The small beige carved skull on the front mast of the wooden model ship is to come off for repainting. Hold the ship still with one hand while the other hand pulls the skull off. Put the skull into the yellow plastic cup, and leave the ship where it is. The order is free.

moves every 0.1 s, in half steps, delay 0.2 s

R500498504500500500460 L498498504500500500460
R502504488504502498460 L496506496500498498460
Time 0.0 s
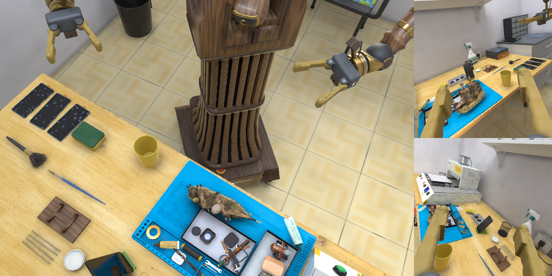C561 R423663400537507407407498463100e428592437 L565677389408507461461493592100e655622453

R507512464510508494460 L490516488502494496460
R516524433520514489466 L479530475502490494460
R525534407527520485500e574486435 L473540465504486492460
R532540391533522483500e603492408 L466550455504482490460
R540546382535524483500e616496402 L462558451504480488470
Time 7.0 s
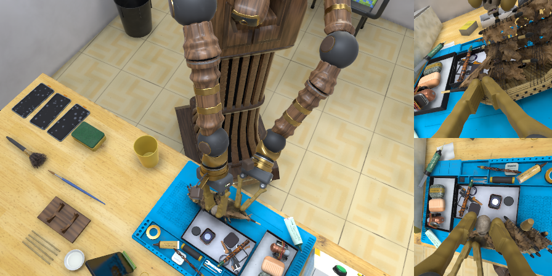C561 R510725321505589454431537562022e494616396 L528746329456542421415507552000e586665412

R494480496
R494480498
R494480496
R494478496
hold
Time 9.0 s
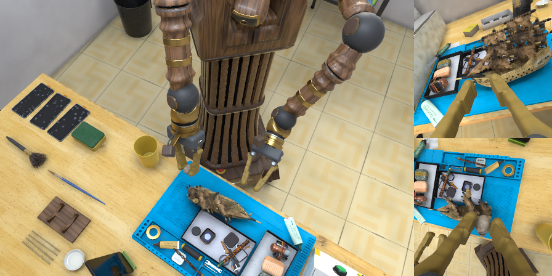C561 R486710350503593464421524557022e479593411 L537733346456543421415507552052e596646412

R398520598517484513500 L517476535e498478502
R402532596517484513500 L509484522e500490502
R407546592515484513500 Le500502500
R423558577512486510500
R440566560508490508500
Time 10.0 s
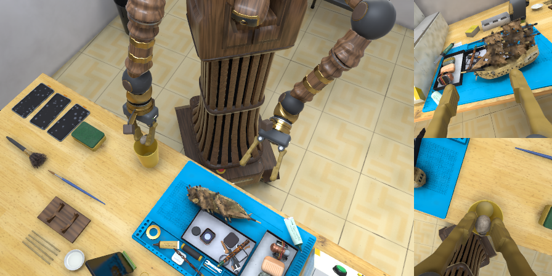C561 R458726374496597477412508547022e479600404 L540729351456543421415507552079e596638413

hold
hold
L498498504
R500504506
R500512506
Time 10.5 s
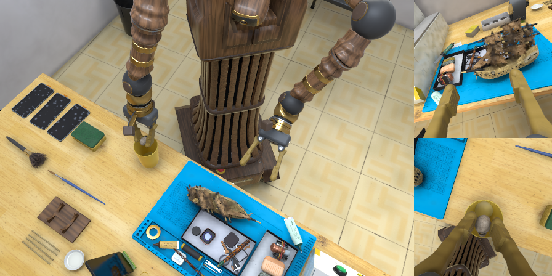C561 R458726374496597476412508547022e480601404 L540729351456543421415507552079e596638413

R500524506
R502536506
R502544508
R502546508
R500542508
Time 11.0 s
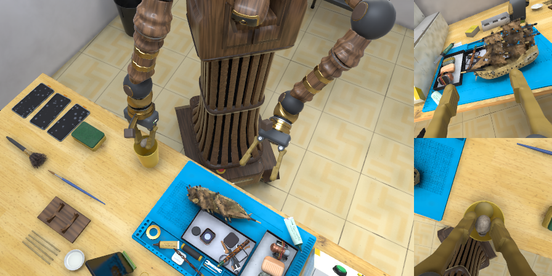C561 R458731373496597476412508547022e483605400 L540729351456543421415507552079e596638413

R500534506
R500526506
R500516506
R500510506500500500510
R500504506500500500507
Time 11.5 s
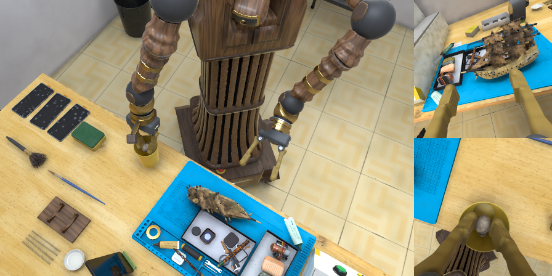C561 R458738374496597476412508547022e486613396 L540729351456543421415507552079e596638413

hold
hold
hold
hold
hold
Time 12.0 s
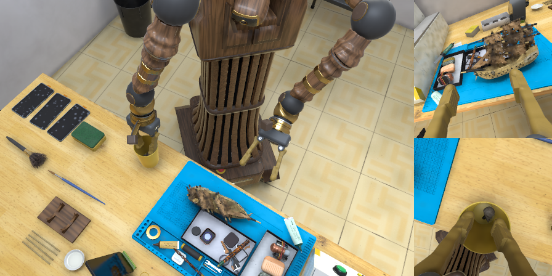C561 R458738374496597476412508547029e486613396 L540729351456543421415507552079e596638413

hold
hold
hold
R502478508
R502454512
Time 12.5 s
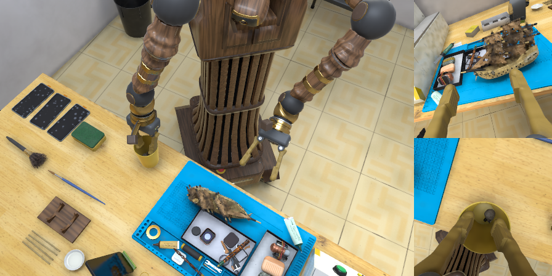C561 R458738374496597476412508547029e486613396 L540729351456543421415507552079e596638413

R503424518502500498500
R503408530506500498500
R505406540
R508412546506498500540
R510430550506498500540
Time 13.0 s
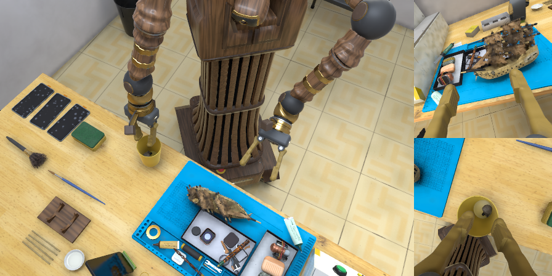C561 R459722377496598478412507548029e478597406 L539729351456543421415507552079e596638413

R510450548506498500540
R507472536504500500532
hold
R502500512502500500500
hold
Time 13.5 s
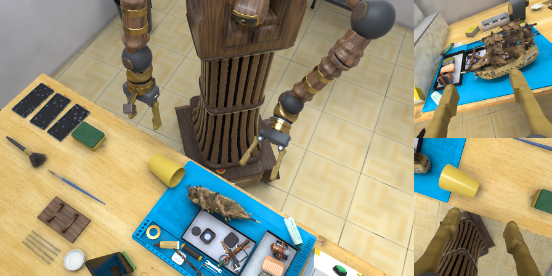C561 R460713384496598481412506548071e469586419 L540729351456543421415507552079e596638413

R498504506
hold
hold
hold
hold
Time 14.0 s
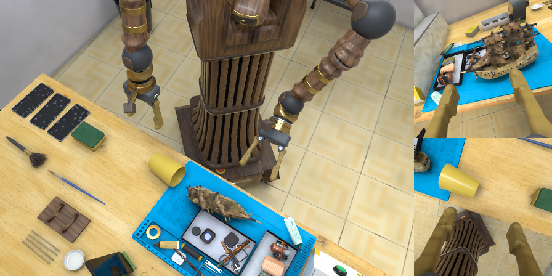C561 R460713384497598481412506548080e467586420 L540729351456543421415507552079e596638413

hold
hold
hold
hold
hold
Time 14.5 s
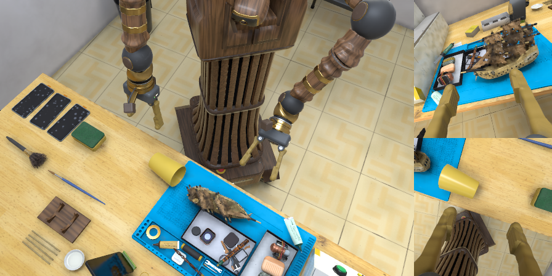C561 R460713384497598481412506548080e467586420 L540729351456543421415507552079e596638413

hold
hold
hold
R504506502502490502505
R510510498504480504500
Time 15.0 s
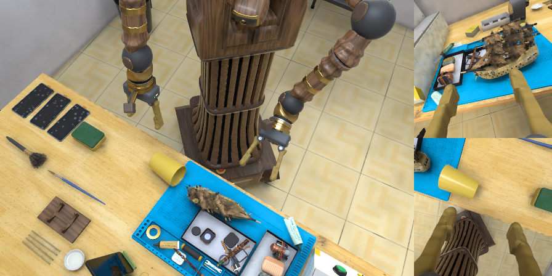C561 R460713384497598481412506548080e467586420 L540729351456543421415507552079e596638413

R518514491506468508500
R521516485506462510500
R523518483508456512500
R523518481509454514500
R523520481509454514500
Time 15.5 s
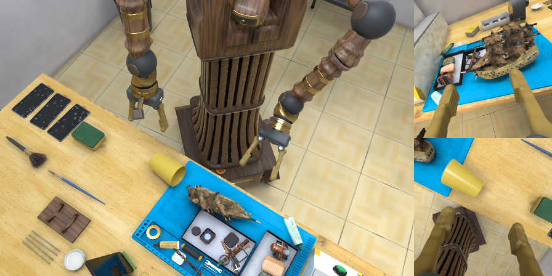C561 R464716381494599485403498526085e464588417 L540729351456543421415507552079e596638413

R523520481509454514500
R525522481508454512500
R523522481508454512500
R521522483508454512500
R521522483509452514500
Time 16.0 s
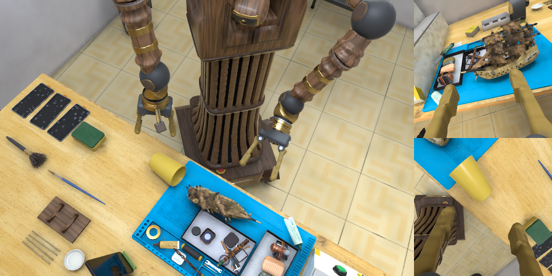C561 R469720376489599489401489493085e460594411 L540729351456543421415507552079e596638413

R521524483511452514500
R519526483510454512500
R517526481508454512500
R517526481508454512500
R517526483509454514500
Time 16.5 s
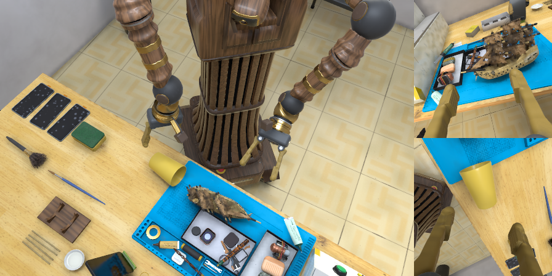C561 R472724372484598492409482463085e460600405 L540729351456543421415507552079e596638413

R515528485509454514500
R513530485508454512500
R511530486508454512500
R511532486508460510500
R509534486506466510500
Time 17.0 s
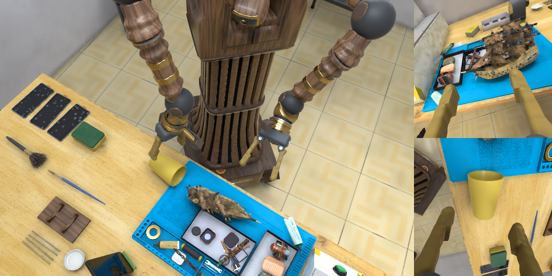C561 R476731368477597492430478432085e464607399 L540729351456543421415507552079e596638413

R509538486504478506500e525558463
R507540486e523560465
R506530492e513550473
hold
hold
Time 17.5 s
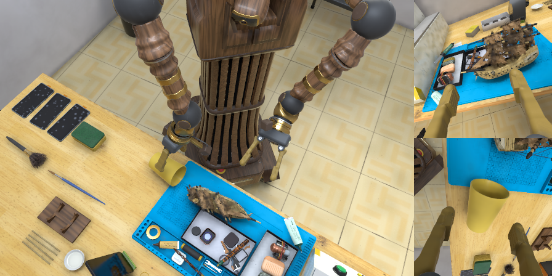C561 R478738364475596492439478424085e469614394 L540729351456543421415507552079e596638413

hold
hold
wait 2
R498498502
hold
hold
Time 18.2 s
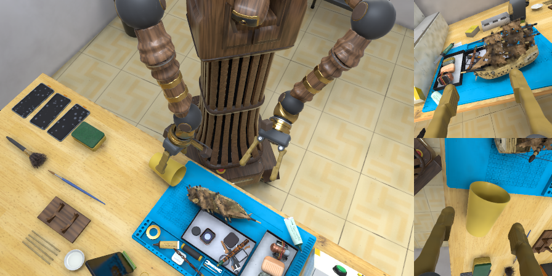C561 R478738364475596492439478424085e469615394 L540729351456543421415507552079e596638413

hold
hold
R496510504
R494520502
R490536502498502500500
R488544500
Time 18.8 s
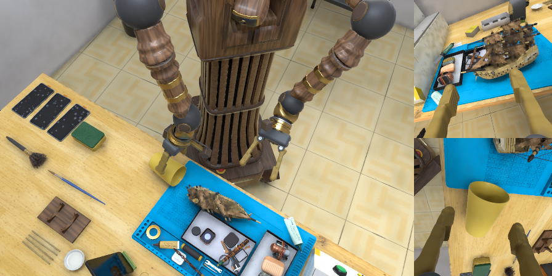C561 R477740364475596492439478424085e469616394 L540729351456543421415507552079e596638413

R486550501
R486550501
R488546502
R490540504
R492530504498500500500
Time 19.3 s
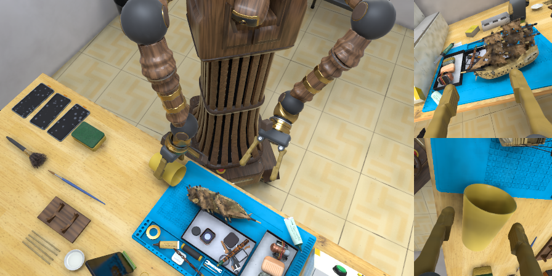C561 R475749363475596492438478424085e471623390 L540729351456543421415507552079e596638413

R494522502
R496514504
R498506504
hold
hold
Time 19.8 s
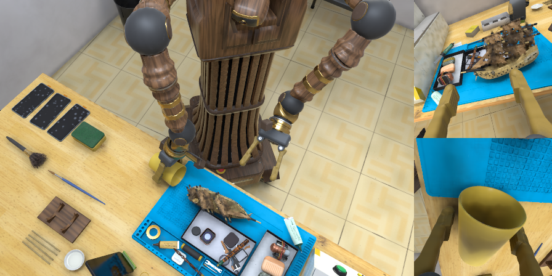C561 R473754363475596492438477425085e472628389 L540729351456543421415507552079e596638413

R500500506500500500480
hold
hold
hold
hold
hold
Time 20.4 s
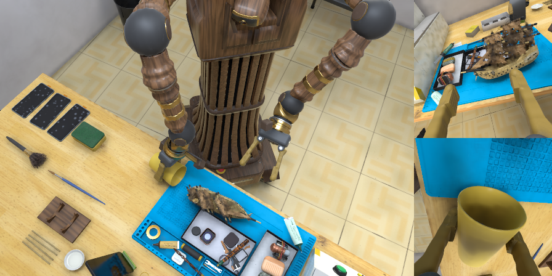C561 R473754363475596492438478425067e472628389 L540729351456543421415507552079e596638413

R496486508496500498500
R494472510494500496500
R490466510485500487500
R489470514481500477500e450480512
R489476516475500469500e403494516
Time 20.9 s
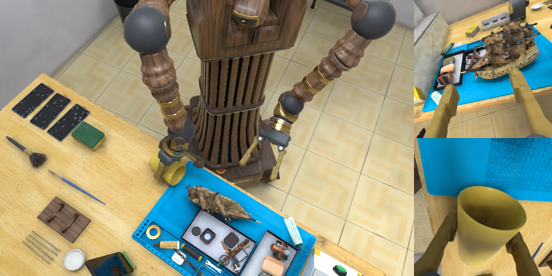C561 R473751363477597490437477425067e471624390 L540729351456543421415507552079e596638413

R491478514471500463500
R488480512468500459500
R486480513468500459500
R487482515468500459500
R485482515467500461500
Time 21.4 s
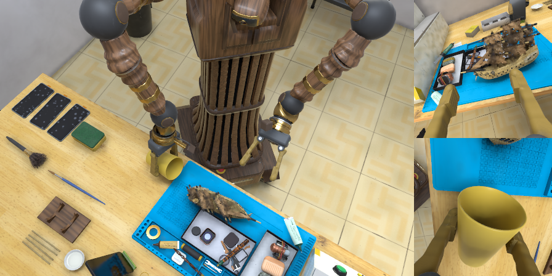C561 R471746364499596473433479429067e437625399 L539729351456543421415507552079e596638413

R483482515467500461500
R477482515467500461500
R475482517466500459500
R473482517466500459500
R477484517469500463500
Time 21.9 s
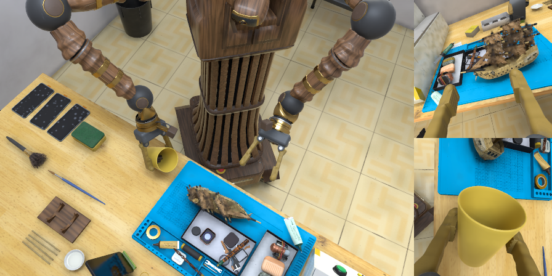C561 R469743366525584452428484433067e405644424 L540729351456543421415507552079e596638413

R479484515473502467500
R479486515477502471500
R479490515479500475500
R483492515481500477500
R484494513481498479500
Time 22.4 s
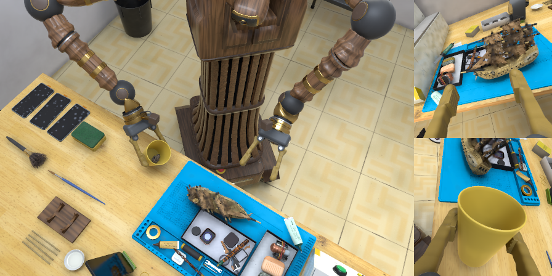C561 R465741368544564437424490436067e396658446 L540729351456543421415507552079e596638413

R488492512481500477500
R487494515477498471500
R489498516473498465500
R491502516473496463500e529502409
R495506514477496467500e532512405
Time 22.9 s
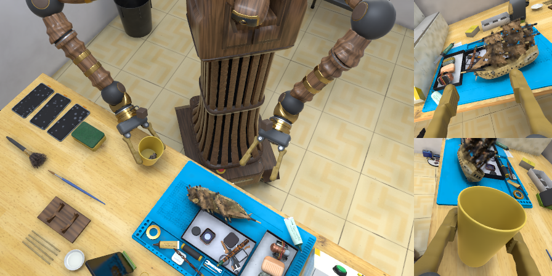C561 R461741370554544428422494438067e396658446 L540729351456543421415507552079e596638413

R496510512483498477500e533518415
R498512508489500486500e531516425
R498508504494500494500e524512445
hold
hold
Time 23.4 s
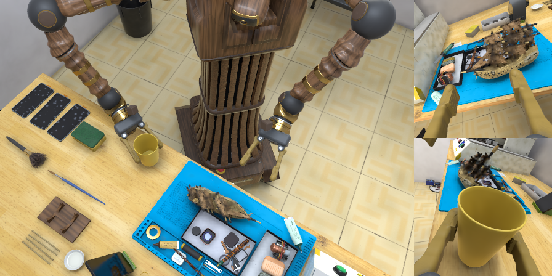C561 R461743372561526425422499437067e400660434 L540729351456543421415507552079e596638413

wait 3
R498500504
R498504504
R498508504
R500510502
R498510502
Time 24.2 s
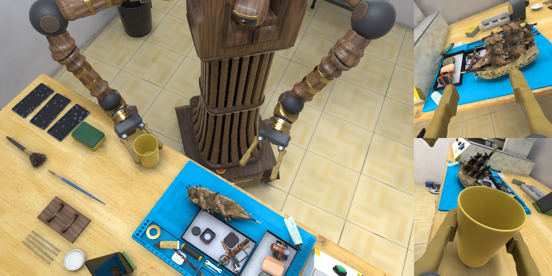C561 R461744372561526425422499437067e401661433 L540729351456543421415507552079e596638413

R500508502
R498508502
R500508502
hold
R500496502 L500498504
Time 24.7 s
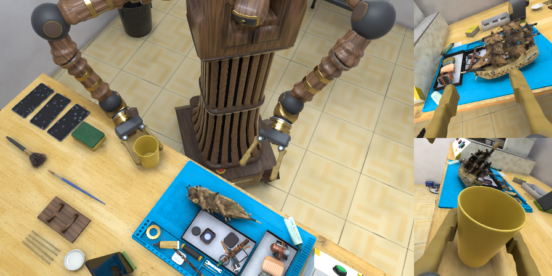C561 R461746371561526425422499437067e402662430 L540729351456543421415507552079e596638413

hold
hold
hold
R498498504
hold
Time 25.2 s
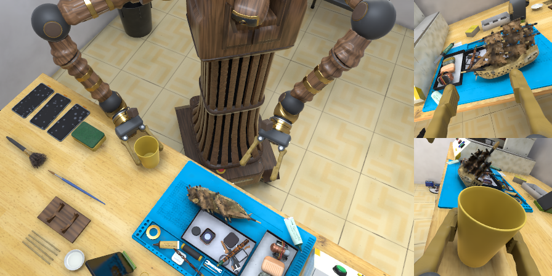C561 R461746371561526425422499437067e402662430 L540729351456543421415507552079e596638413

R498498504500500500528
R498498504
hold
R498500502
hold
hold
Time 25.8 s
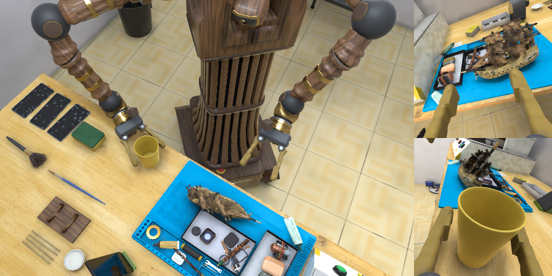C561 R461746372561526425422499437095e402662430 L540729351456543421415507552079e596638413

hold
hold
R496496506
R487488519
R475474533
R464454547
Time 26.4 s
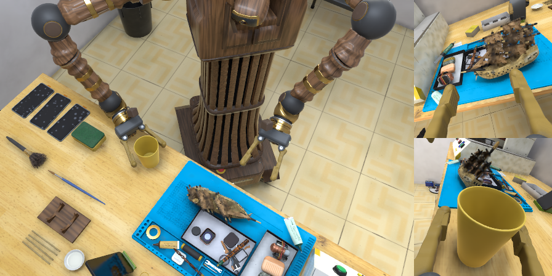C561 R460746373561526425422499437095e402662431 L540729351456543421415507552079e596638413

R462442551502500500500
R472442541506500504500e467484623
R481450527510500508500e481478587
R487456515514500511500e493460536 Le504518498
R490458510517500513500e498448508 Le502516498
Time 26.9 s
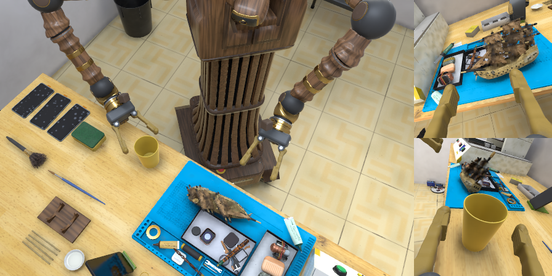C561 R454736380560529425422500437095e394657457 L540729351456543421415508552079e596638413

R492452508521500515500e502436500
R496438504527500519500e504428502
R500428502531498523500e508424506
R500424500533498527500e510436512
R500428500531498525500e505472526
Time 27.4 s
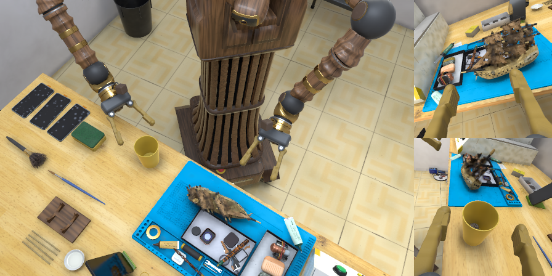C561 R453726381555548432422500438095e394642463 L540729351456543421415507552079e596638413

R502438498527500521500e497516532
R504454502521498513500e493546524
R500472502
hold
hold
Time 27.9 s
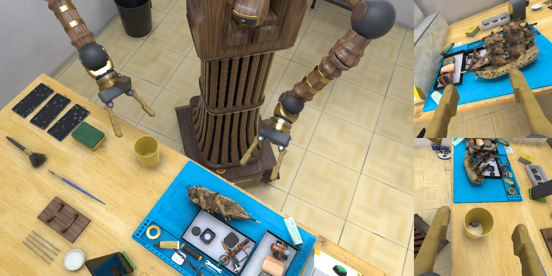C561 R454714380547567442422500437095e394639473 L540729351456543421415507552079e596638413

hold
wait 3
R494500504
hold
hold
hold
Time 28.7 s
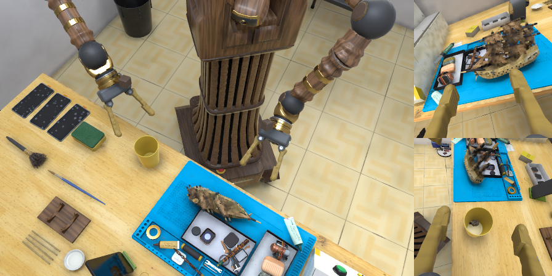C561 R454714380547567442422500437095e394640473 L540729351456543421415507552079e596638413

hold
hold
hold
hold
hold
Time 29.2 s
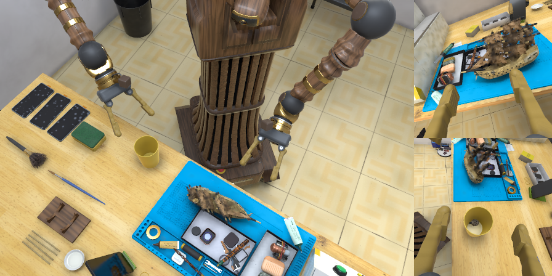C561 R454714380547567442422501437095e394640473 L540729351456543421415507552079e596638413

hold
hold
hold
hold
hold
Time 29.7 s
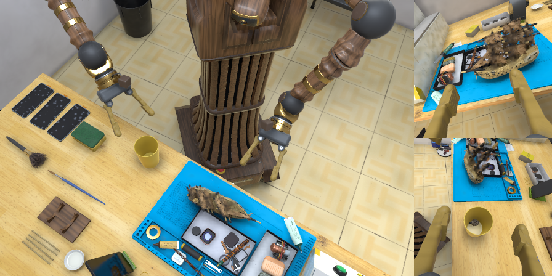C561 R454714380547567442422501437095e394640473 L540729351456543421415507552079e596638413

done
